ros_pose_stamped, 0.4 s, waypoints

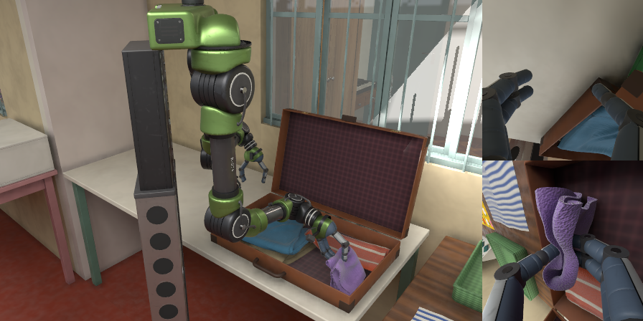R 456 -156 877, 41 -49 -77, -50 58 -64, 5, tips 0 -11 143, 12 10 144, -12 12 144. L 281 487 879, -5 -18 -98, 89 -45 4, 77, tips 0 48 145, 12 -47 147, -12 -46 147. Base. Camera -19 -1190 1699, 13 91 -39, 99 -15 -2
right_pose: {position: {x: 0.4561, y: -0.1555, z: 0.8765}, orientation: {x: -0.326, y: 0.882, z: -0.321, w: 0.116}}
right_gripper: {position: 0.0049}
right_thumb: {thumb_x: 0.0000, thumb_y: -0.0110, thumb_z: 0.1425}
right_index: {index_x: 0.0115, index_y: 0.0103, index_z: 0.1442}
right_middle: {middle_x: -0.0115, middle_y: 0.0117, middle_z: 0.1445}
left_pose: {position: {x: 0.2810, y: 0.4871, z: 0.8790}, orientation: {x: 0.850, y: 0.518, z: -0.071, w: 0.065}}
left_gripper: {position: 0.0772}
left_thumb: {thumb_x: 0.0000, thumb_y: 0.0478, thumb_z: 0.1454}
left_index: {index_x: 0.0115, index_y: -0.0467, index_z: 0.1469}
left_middle: {middle_x: -0.0115, middle_y: -0.0463, middle_z: 0.1468}
base: {forward: 0.0000, left: 0.0000, turn_left: 0.000}

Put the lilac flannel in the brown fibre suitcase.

right_pose: {position: {x: 0.4443, y: -0.1421, z: 0.8590}, orientation: {x: -0.323, y: 0.876, z: -0.337, w: 0.125}}
right_gripper: {position: 0.0000}
right_thumb: {thumb_x: 0.0000, thumb_y: 0.0135, thumb_z: 0.1281}
right_index: {index_x: 0.0115, index_y: -0.0088, index_z: 0.1353}
right_middle: {middle_x: -0.0115, middle_y: -0.0090, middle_z: 0.1348}
left_pose: {position: {x: 0.2809, y: 0.4869, z: 0.8792}, orientation: {x: 0.850, y: 0.518, z: -0.071, w: 0.066}}
left_gripper: {position: 0.0774}
left_thumb: {thumb_x: 0.0000, thumb_y: 0.0474, thumb_z: 0.1454}
left_index: {index_x: 0.0115, index_y: -0.0463, index_z: 0.1469}
base: {forward: -0.0001, left: 0.0001, turn_left: 0.000}
